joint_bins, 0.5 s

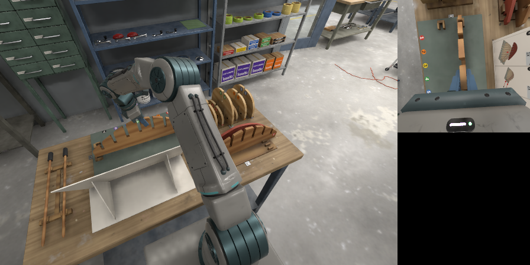R joints 1 49 29 78 -42 70 129, 651 95 1014, 1 -33 -95, -100 -1 0, 12. Torso joints 600. Base. Camera -3 118 1610, 62 -28 -74, -41 -91 0

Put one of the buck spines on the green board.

127 130 126 129 126 126 129 1 128 128 128 128
